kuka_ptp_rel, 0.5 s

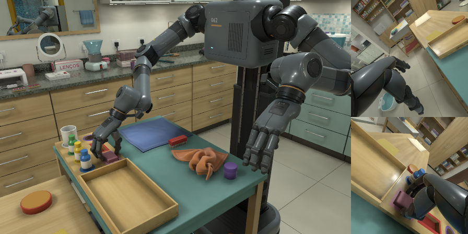R joints 49 33 -73 80 22 -57 74, 653 -68 45, 0 -2 -100, 100 0 0, 40, tips 17 15 124, 26 72 125, 6 72 125, -13 42 57. L joints -20 53 15 128 44 -71 25, 459 436 204, 1 -1 -100, -99 -12 0, 96, tips 17 13 122, 29 -106 123, 6 -107 125, -18 -107 121. Torso joints 730. Base. Camera 969 755 544, -56 -73 -39, -79 61 -2

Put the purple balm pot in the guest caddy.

R: GRIP(70.6)
R: SET_thumb({thumb_x -0.1, thumb_y -11.0, thumb_z 0.1})
R: SET_index({index_x 1.4, index_y 16.1, index_z 0.1})
R: SET_middle({middle_x 0.0, middle_y 17.5, middle_z -0.9})
R: SET_ring({ring_x 0.0, ring_y -1.2, ring_z 8.9})
